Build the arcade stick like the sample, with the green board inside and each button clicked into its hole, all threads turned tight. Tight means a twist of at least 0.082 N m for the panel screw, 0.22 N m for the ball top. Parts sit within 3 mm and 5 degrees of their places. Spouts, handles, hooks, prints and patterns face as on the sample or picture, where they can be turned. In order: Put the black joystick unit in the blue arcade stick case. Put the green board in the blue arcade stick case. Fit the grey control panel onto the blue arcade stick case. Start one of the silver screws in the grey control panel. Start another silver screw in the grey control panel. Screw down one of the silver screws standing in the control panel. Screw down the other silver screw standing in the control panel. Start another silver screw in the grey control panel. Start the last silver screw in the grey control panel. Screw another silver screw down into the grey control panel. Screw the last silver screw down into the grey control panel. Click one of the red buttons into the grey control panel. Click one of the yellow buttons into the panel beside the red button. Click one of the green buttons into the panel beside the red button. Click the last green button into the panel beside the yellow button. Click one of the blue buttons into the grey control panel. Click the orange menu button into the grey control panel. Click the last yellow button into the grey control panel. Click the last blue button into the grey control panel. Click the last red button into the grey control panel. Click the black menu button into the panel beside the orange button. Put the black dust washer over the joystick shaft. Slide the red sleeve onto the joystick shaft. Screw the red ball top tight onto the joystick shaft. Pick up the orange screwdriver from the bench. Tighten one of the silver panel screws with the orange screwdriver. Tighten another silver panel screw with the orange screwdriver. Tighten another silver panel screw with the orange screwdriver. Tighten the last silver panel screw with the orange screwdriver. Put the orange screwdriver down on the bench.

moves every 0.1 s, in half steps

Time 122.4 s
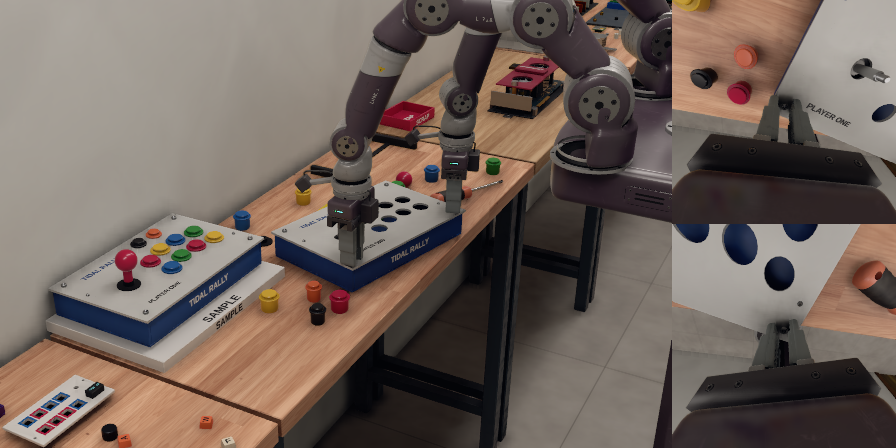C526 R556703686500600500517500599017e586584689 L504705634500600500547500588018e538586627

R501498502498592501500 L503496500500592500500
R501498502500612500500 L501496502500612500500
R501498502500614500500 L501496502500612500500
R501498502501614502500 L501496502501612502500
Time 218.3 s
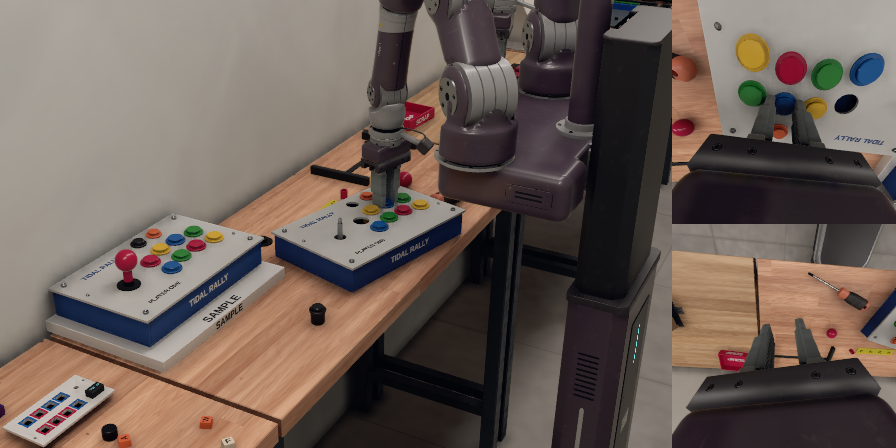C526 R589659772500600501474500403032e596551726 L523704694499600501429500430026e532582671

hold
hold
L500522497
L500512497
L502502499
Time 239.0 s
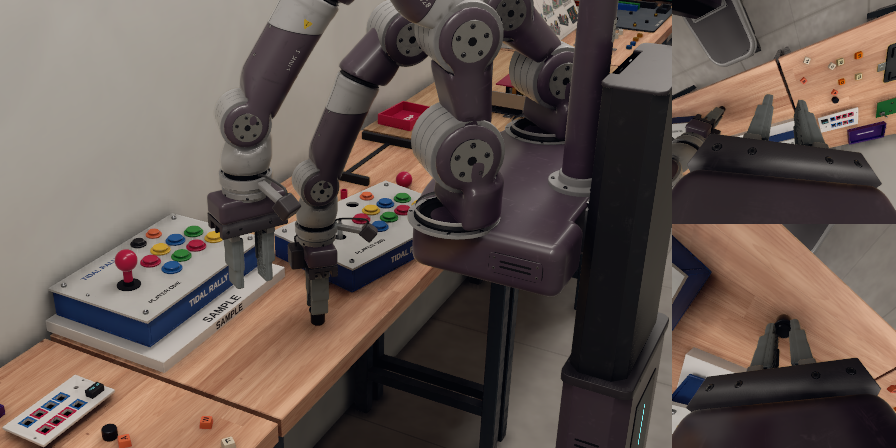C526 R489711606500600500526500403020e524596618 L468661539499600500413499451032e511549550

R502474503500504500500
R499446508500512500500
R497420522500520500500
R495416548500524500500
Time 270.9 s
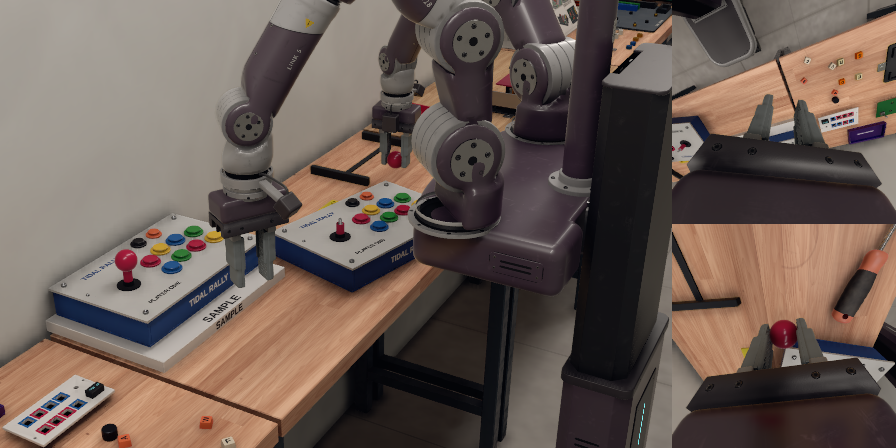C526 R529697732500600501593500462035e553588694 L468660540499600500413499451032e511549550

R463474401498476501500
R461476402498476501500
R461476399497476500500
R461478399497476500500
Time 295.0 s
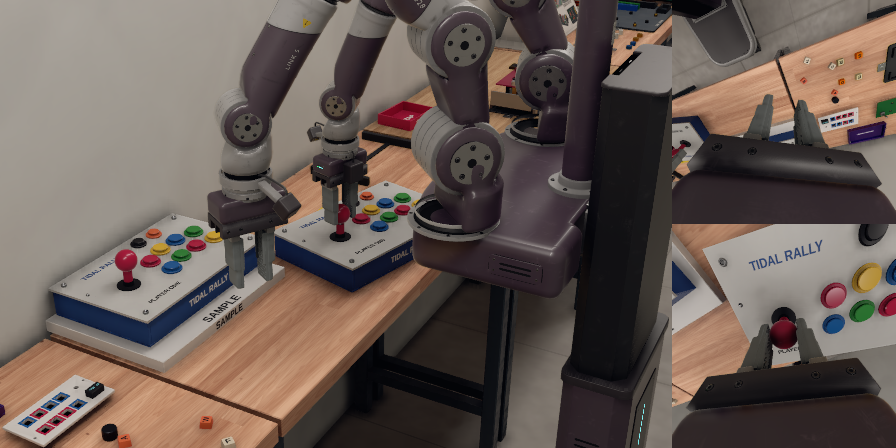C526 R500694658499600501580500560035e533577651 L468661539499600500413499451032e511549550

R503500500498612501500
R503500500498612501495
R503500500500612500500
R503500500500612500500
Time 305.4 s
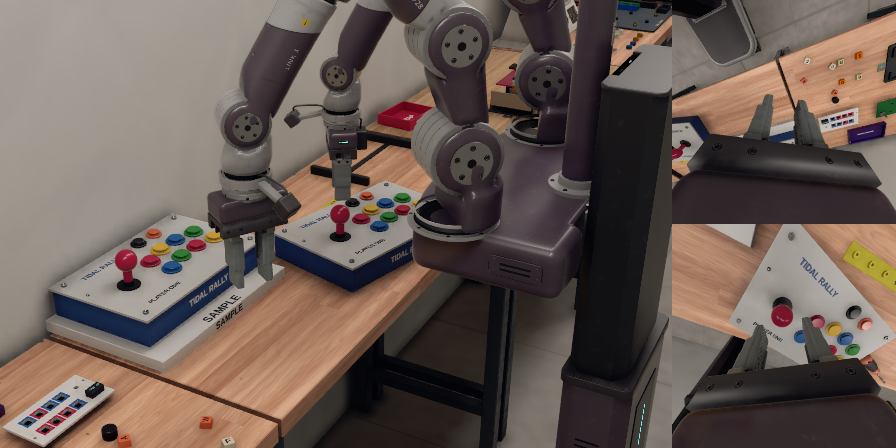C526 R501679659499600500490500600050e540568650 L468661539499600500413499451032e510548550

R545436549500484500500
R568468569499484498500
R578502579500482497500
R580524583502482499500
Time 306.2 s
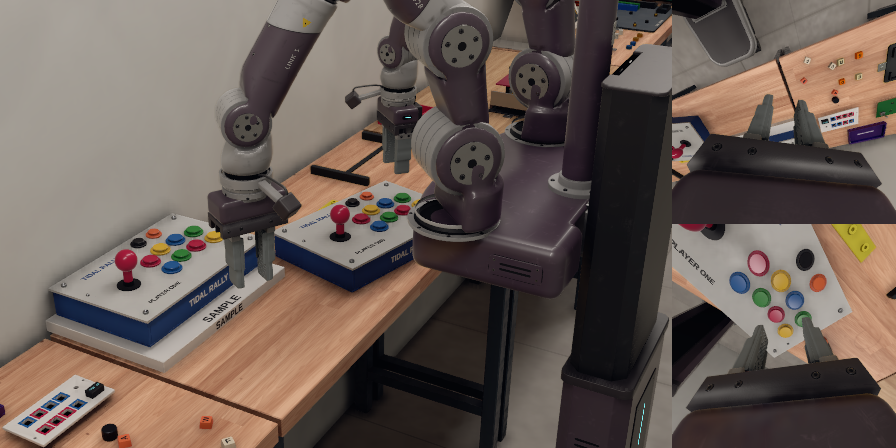C526 R529682691499600499466500594050e555565667 L468660540499600500413499451032e510548550

R581540580502482499500
R581542580502482499500
R578542579502482499500
R578542579502482499500
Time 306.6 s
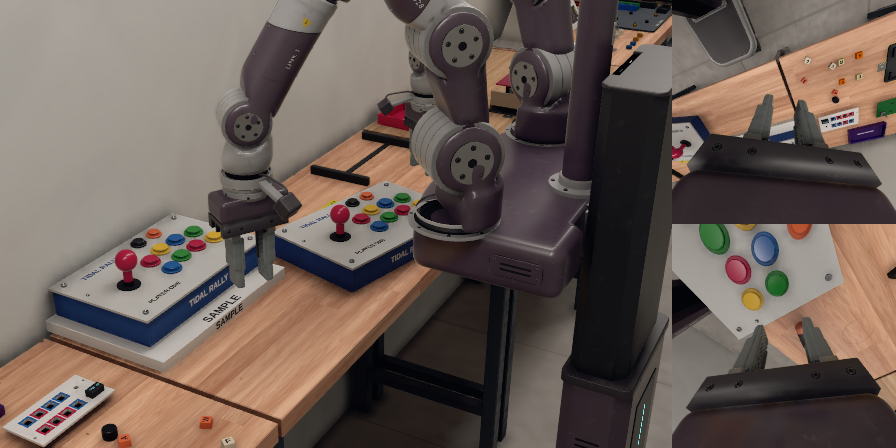C526 R545691708499600499454501589050e561572681 L468660540499600500413499451032e510548550

R578542579502484499500
R579542578503484498500
R577544578503482498500
R573546573503482500500
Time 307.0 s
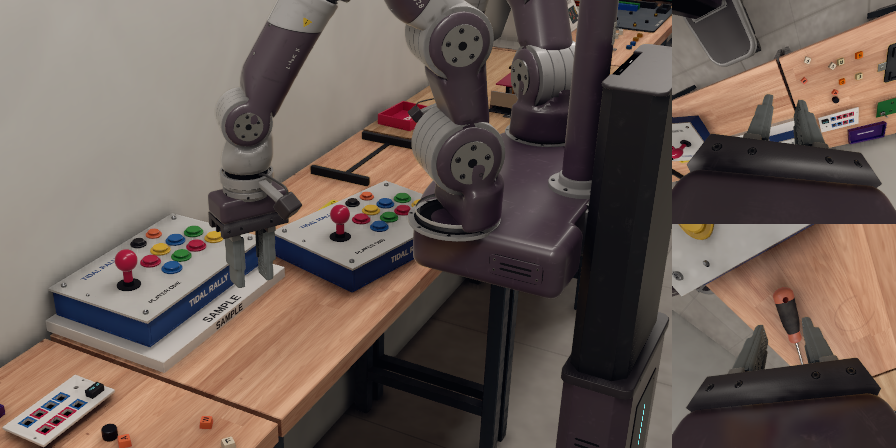C526 R560700725500600499443501582050e569581693 L468660540499600500413499451032e510548550

R558546556503484500500
R540540538502488499500
R521524519
R508510504502498499500
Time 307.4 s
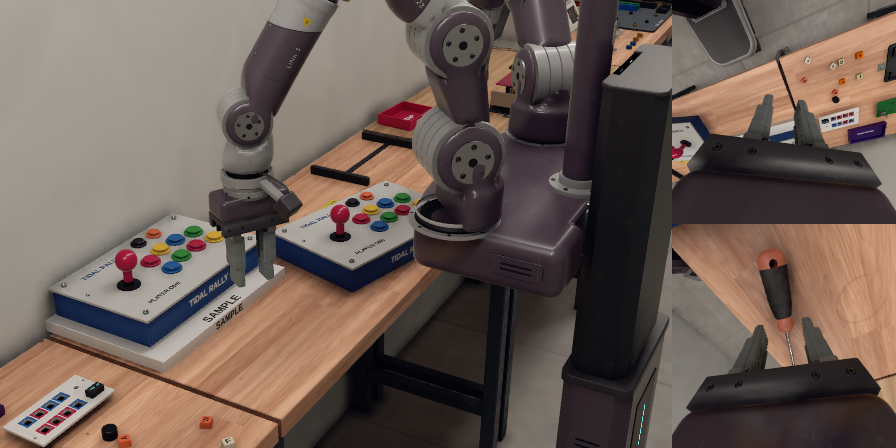C526 R567707732500600499438501578050e575589701 L468660540499600500413499451032e510548550

hold
hold
R502498499
hold
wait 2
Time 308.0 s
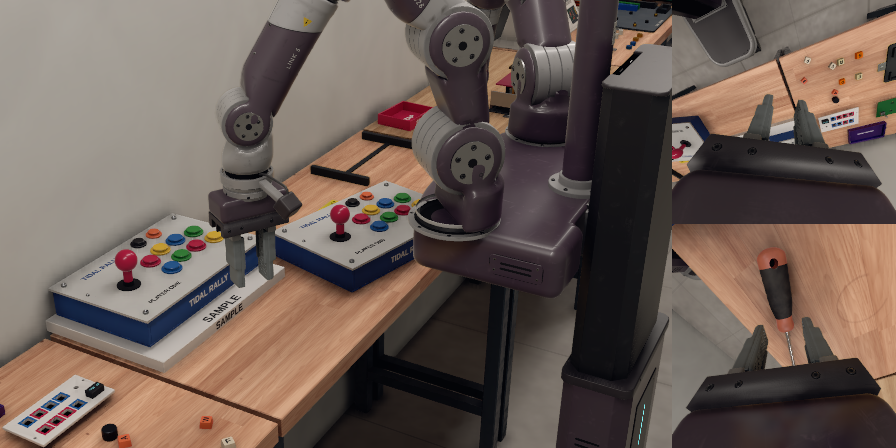C526 R567707732500600500438500578050e575589701 L468660540499600500413499451032e510548550

hold
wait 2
R501512502
R501524502
R500534500
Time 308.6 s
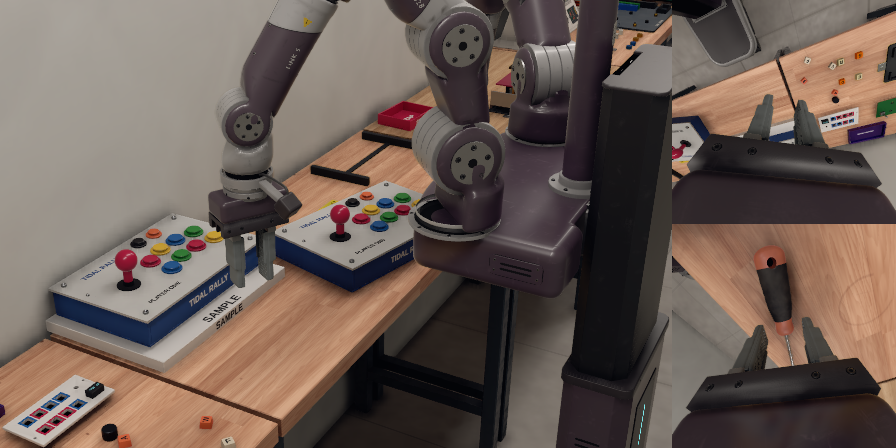C526 R567710732500600500438500578050e574592702 L468660540499600500413499451032e510548550

R502534499
R502528499
R502520499503498500500
R500514497
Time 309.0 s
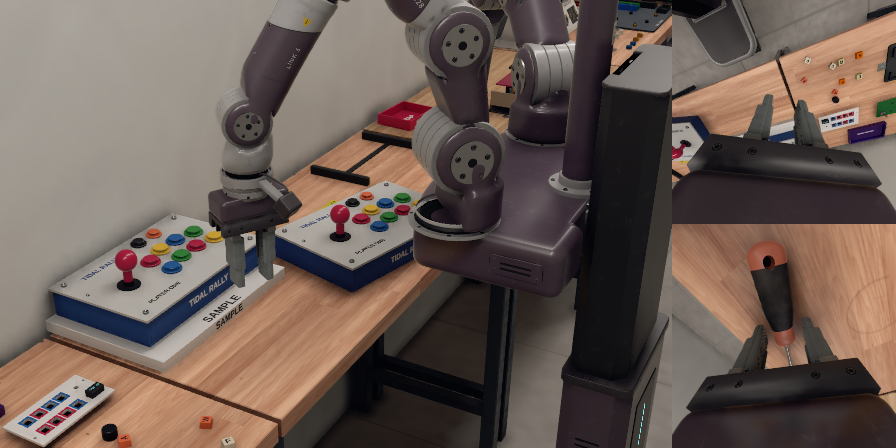C526 R567717732500600500437500578050e574597704 L468660540499600500413499451032e510548550

R500508497
hold
hold
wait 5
R499498498500500500460 L502498499500500500514
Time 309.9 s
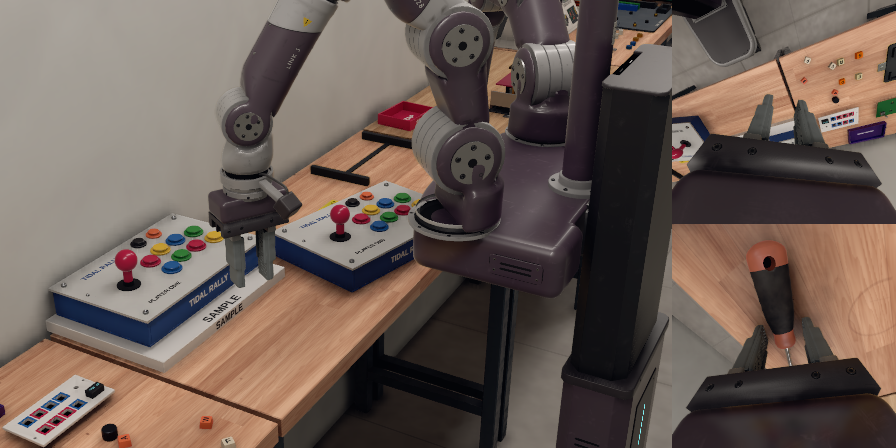C526 R567717732500600500437500578050e574598704 L468660540499600500413499451032e510548550

R499498498500500500460
R502498499500500500460
R502498499500500500490
R502488499498500501490 L504498512506498498500
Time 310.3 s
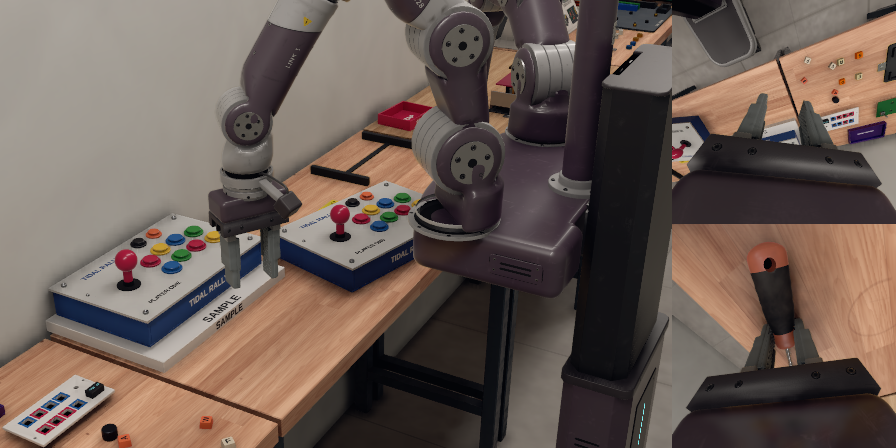C526 R567717732500600500437500578029e574598704 L468660540499600500413499451046e510548550

R499472498498498504490 L510494537519492496500
R490448490496496508500 L514490567528488494500
R477428472491492511500 L518486593530488493500
R460422455489488515500 L523484610531488492500
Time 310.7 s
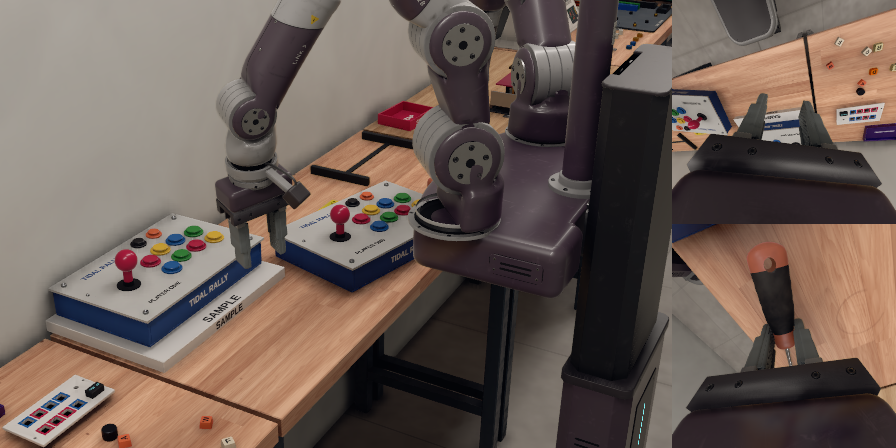C526 R564706728494600496434499575029e575590701 L471658556503598518417512445046e512548552

R444430440489486515500 L525482616531488492500
R433442428487486517500 L526480617533488491500
R425454418489488518500 L524480618533488491500
R424460417489488518500 L524480618532488489500
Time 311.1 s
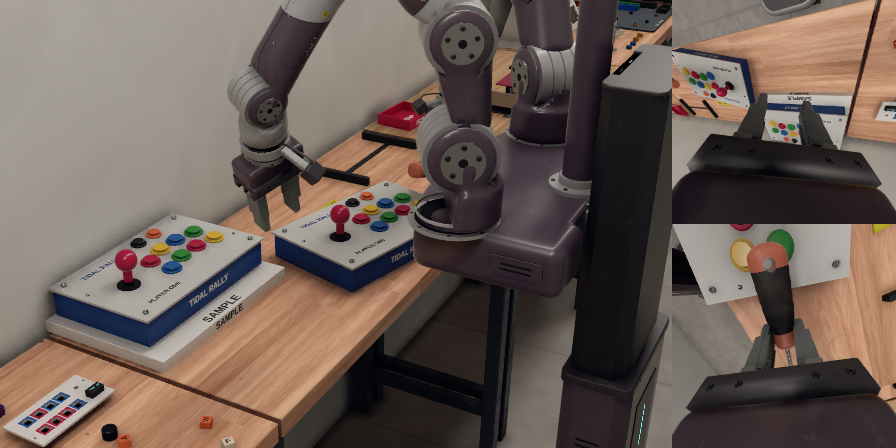C526 R549695713483598488427496569029e571579692 L476655581506592539424529442046e514547557

R424464417489488518500 L525480616533490488500
R423464415490488520500 L525478616533490488500
R423464415490488520500 L525478616533488488500
R423464415490486520500 L525476616532488486500
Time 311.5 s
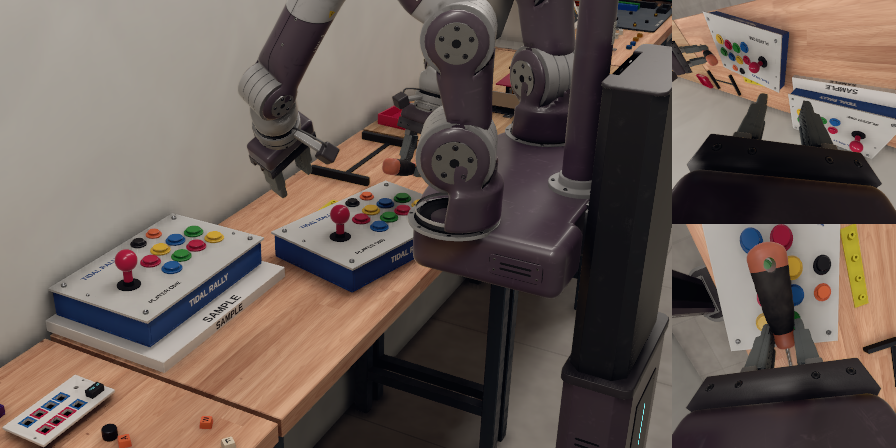C526 R533688696472594479422490562029e565574682 L481651606510581558432548445046e514548562

R424464417491488521500 L524476614532490486500
R424462417491488521500 L521478601531492488500
R424462417491488521500 L518482579526492488500
R423462415491488521500e488496449 L512488551520494490500e491508511
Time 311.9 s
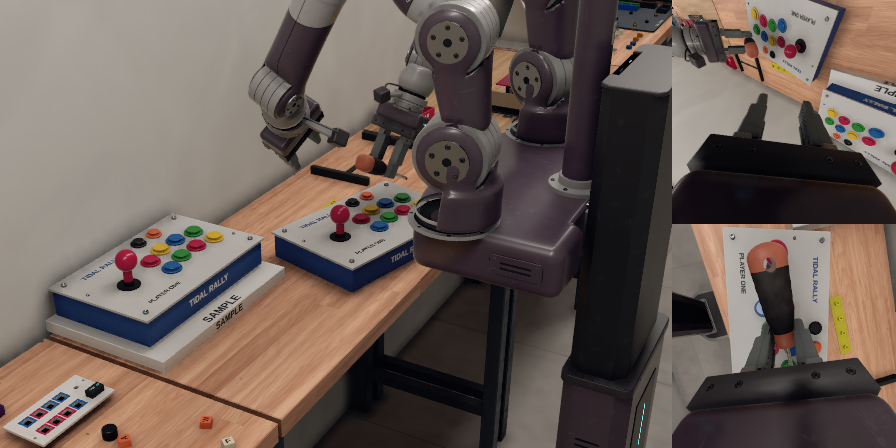C526 R517680678461587471419482556029e561570672 L485647626513568572440563451046e512550568

R423464415491488521500 L507492522e491504509
R426462415491490521500 Le495500504
R424462417494490522500
R425462418494490522500
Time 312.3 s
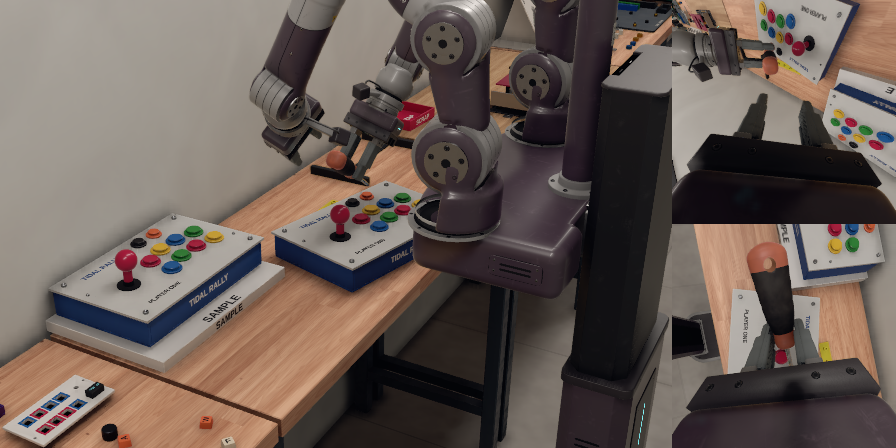C526 R501673661451579464418473551029e559570662 L485647627513565575441566453046e511551569

R427462417494490522500
R434466427494490522500e483500473
R448474442494492519500e483502483
R467482462496494515500
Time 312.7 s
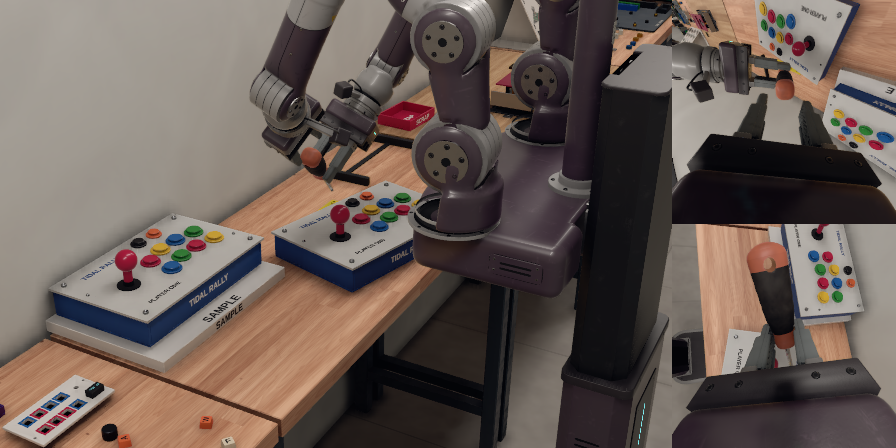C526 R488667647443571457419464547029e555570656 L485647627513565575441566453046e511550569

R487490482
hold
hold
hold
hold
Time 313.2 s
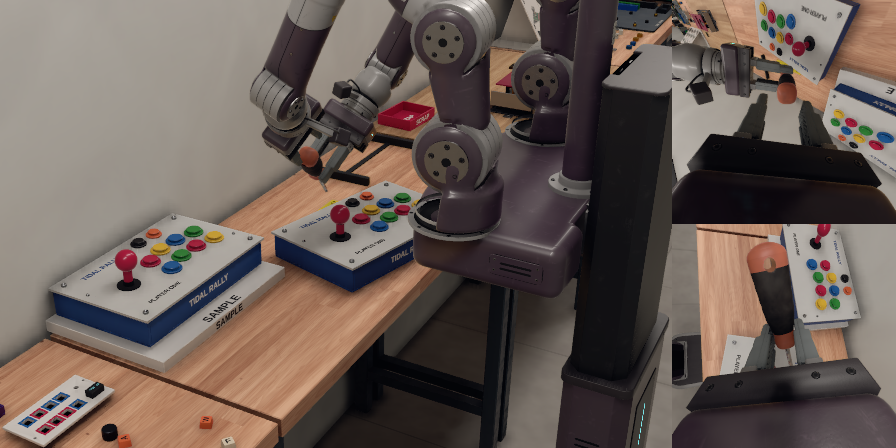C526 R487666646442569457420462546029e555570655 L485647627513565575441566453046e511551569

hold
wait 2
L506518515
L509538533500502497500
L511550549
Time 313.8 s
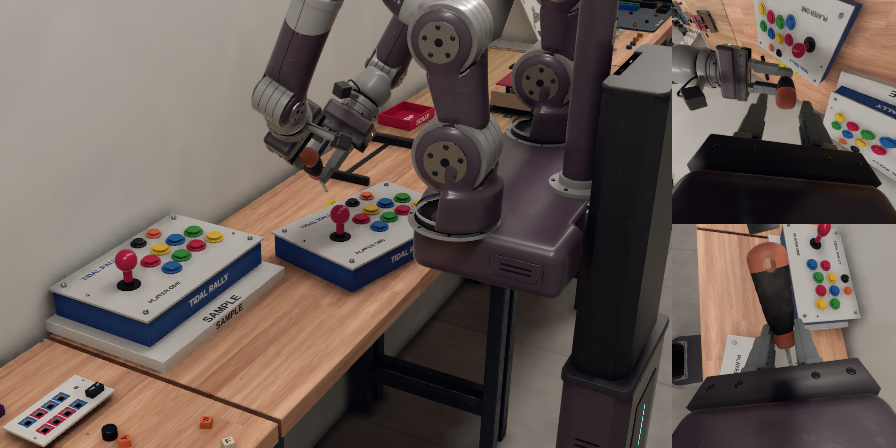C526 R487666646442569457420462546029e555570655 L486651630514565575441566454046e508553572

L511554556
L512550553
L512538543
L510520525
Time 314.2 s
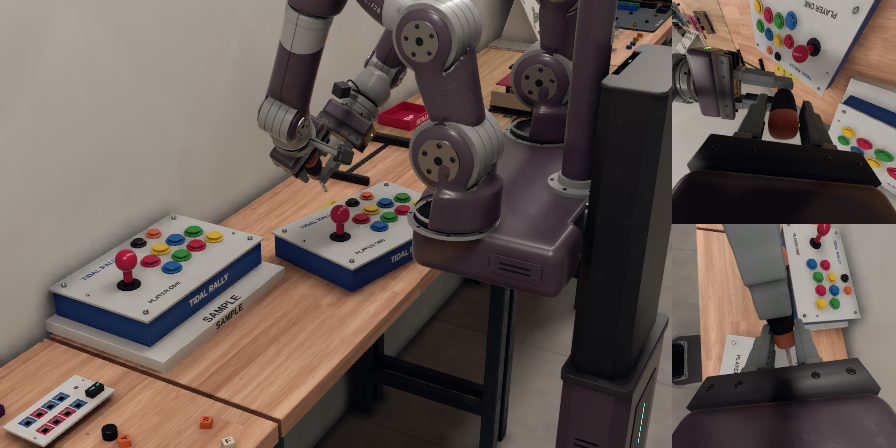C526 R487667646442569457420462546029e555570655 L487661642515565574441567454046e502561582

L505506506
hold
L500498497500500500500
hold
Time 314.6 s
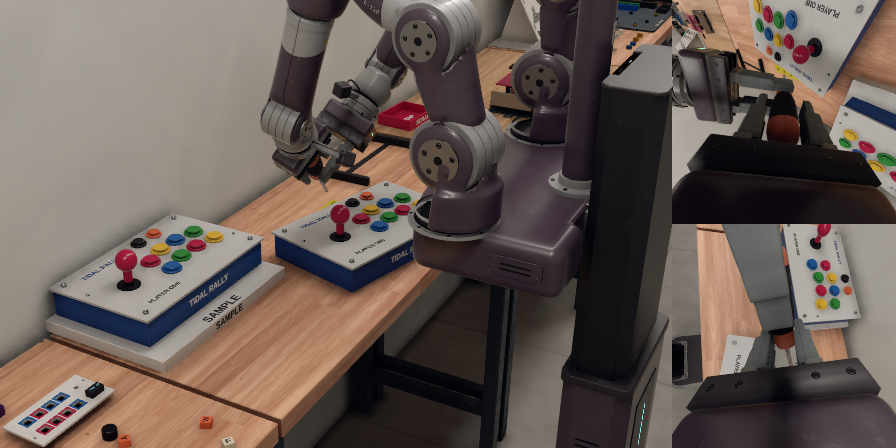C526 R487666646442569457420462546029e555570655 L488662643515565574441567454046e502562583

hold
L503498500500500500460
L503498500500500500460
L502498499500500500463
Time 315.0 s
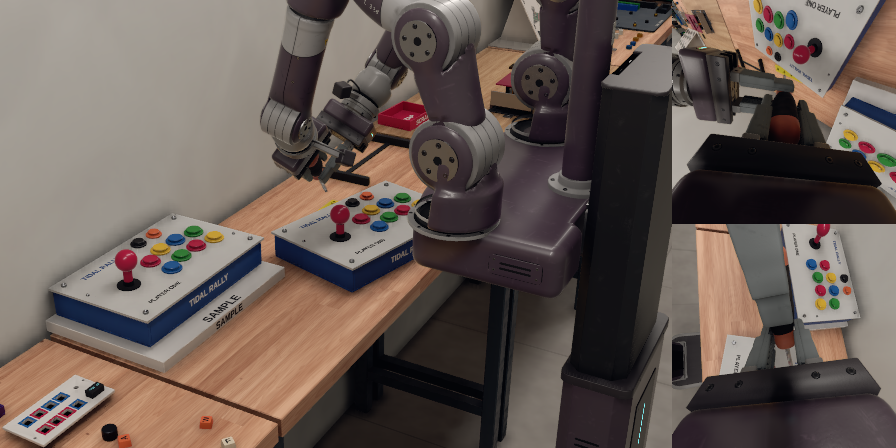C526 R487666646442569457420462547029e555570655 L488662643515565574442567454033e502561583

hold
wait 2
R502498499500500500517
hold
hold
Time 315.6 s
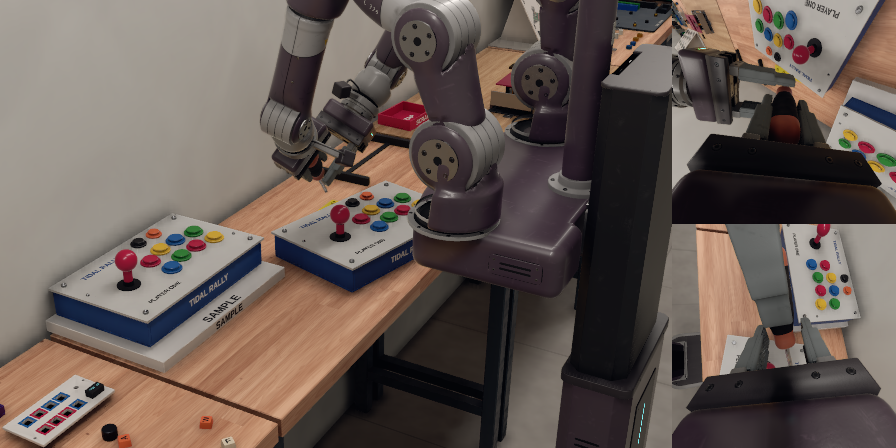C526 R487666646442569457420462546046e555570655 L488662643515565574442567454034e502562583

hold
R507494502
R517482510
R527468517502498499500e516470505 Le502500499
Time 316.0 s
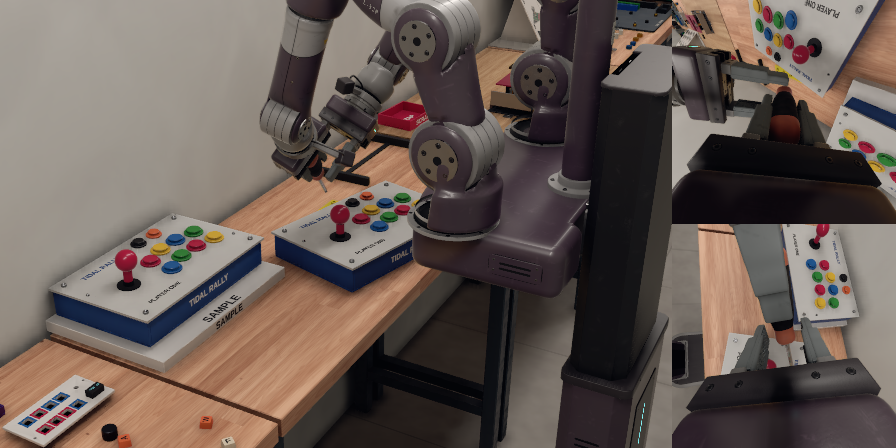C526 R489664648442569457420462546046e557569655 L488662643515565574442567454034e502562583

R536462526506496498500
R550464535512490496500 L503490498493500500500
R567470548521484495500 L504474495478498501500
R581478560527480493500 L502456493468496504500
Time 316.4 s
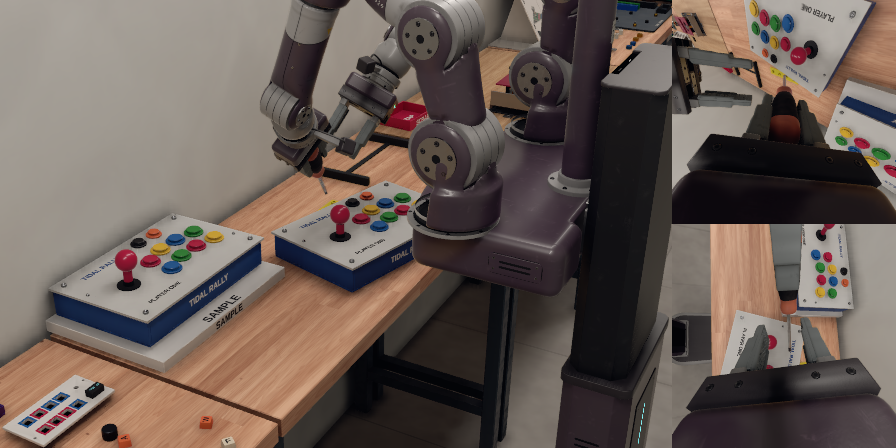C526 R501657656447575461416459535046e564561655 L488659642514573567442561446034e505558582

R587486565527478490500 L504446492465494503500
R588494567529478489500 L509442491465494503500
R588500567528478487500 L510444490465494503500
R588504567528476487500 L519454489465494503500
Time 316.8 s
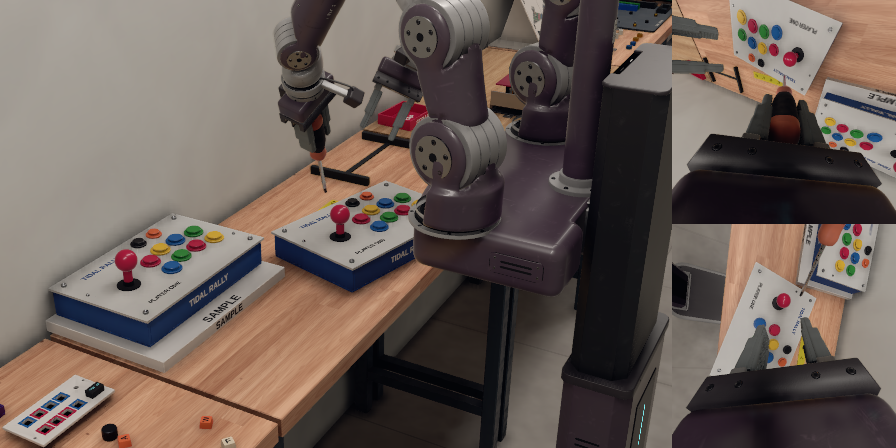C526 R519657671458586469409461513046e572556655 L489648640509588547443543430034e516548579

R588504567527476486500 L534468485465494503500
R588504567527474486500e502462536 L541490482466494505500e523492498
R589502568524474485500 L546516481466494508500e523502515
R589506568523474484500 L543534484466494508500
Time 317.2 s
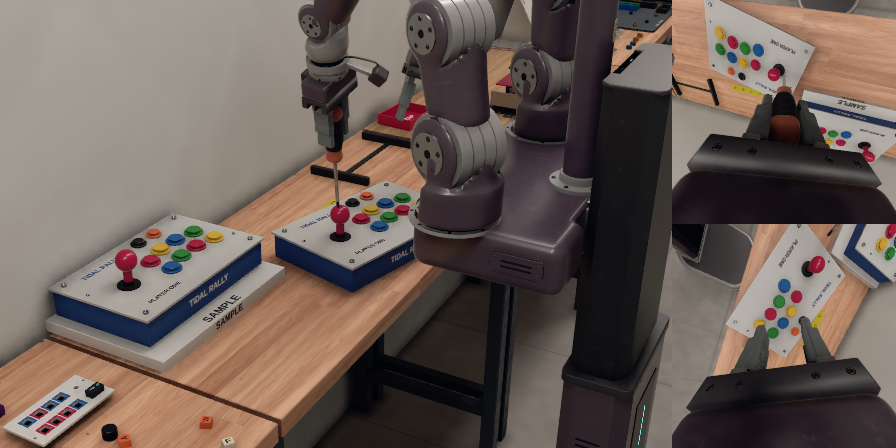C526 R537657685471593479406468490046e574550661 L498648637504597524445522419034e523545580

R589504568523474484500 L540542483466494505500
R588502567523474484500 L535542484468492504500
R588502567521472482500 L528542484472494506500
R589502568521472482500 L519532489481496504500
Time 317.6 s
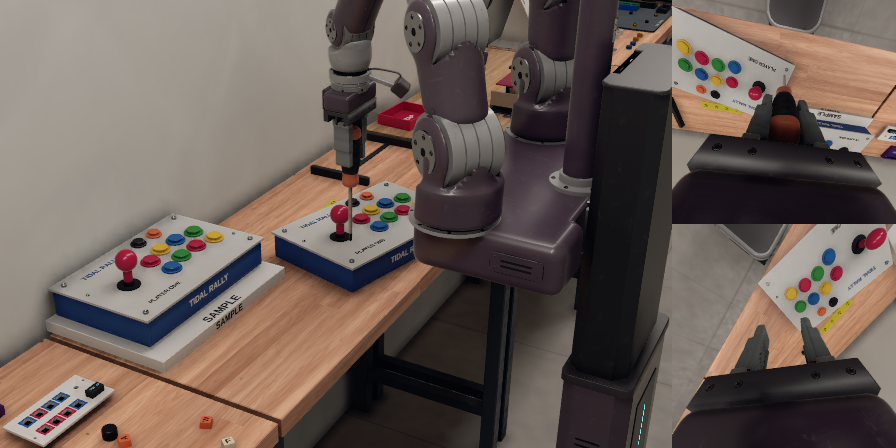C526 R555658700484598489407482468046e579550663 L505657635499600502448501414034e524548589

R589502568520472480500 L508514494
R581500560519474481500
R567498548517478483500
R545498531512484486500
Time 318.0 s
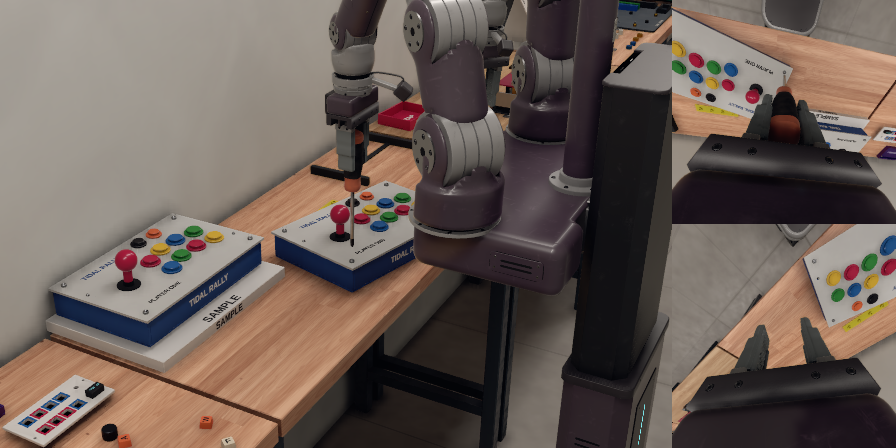C526 R571658712497600500413497451046e582551667 L505658635499600500449500414034e524549591

hold
R505500504
hold
R500498497
hold
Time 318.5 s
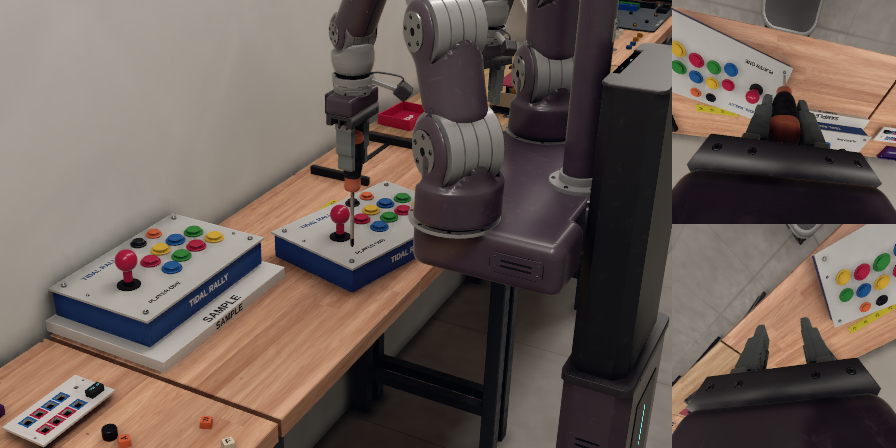C526 R572659713499600501413499450046e582551667 L505658635499600500449500414034e524549591

hold
R499496496 L501498494
hold
R499498496
hold
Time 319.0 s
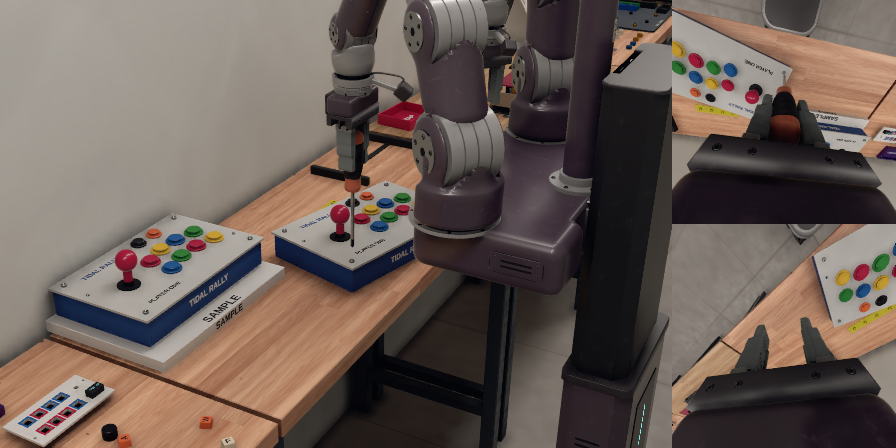C526 R572658713499600501413499450046e582551667 L505658634499600500449500414034e524549591

hold
L499504498500514500500
L498510497500528500500
L499514496500534500500
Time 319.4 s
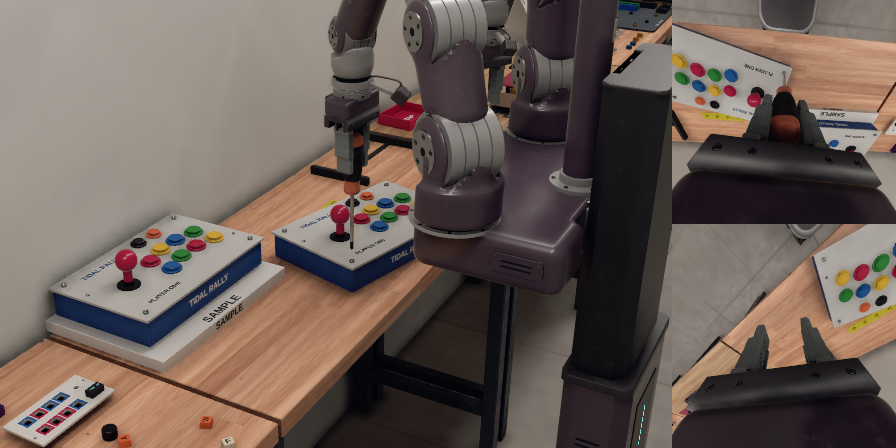C526 R572659713499600501413499450046e582551667 L505660634499600500438500421034e524550592

L500514497502534499500
L500512497502534499500
L498512497502532499500
L499516496500524500500
